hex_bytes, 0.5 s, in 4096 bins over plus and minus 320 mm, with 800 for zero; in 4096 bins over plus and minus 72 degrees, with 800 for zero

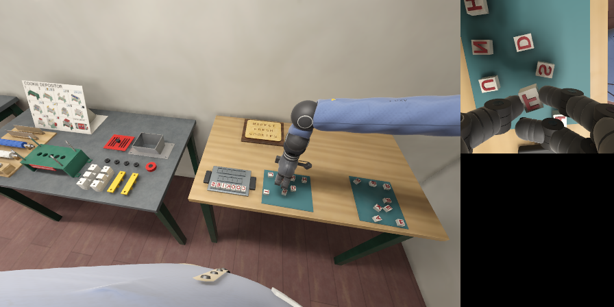R 224 720 440, 0 100 0, -33 0 -94, 3, tips 0 -26 177, 15 10 176, -15 -11 160. Base. Camera 802, 0 77 64, 100 0 0

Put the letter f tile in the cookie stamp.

611842801811802CC3FFF800800800800800800800800800800800800
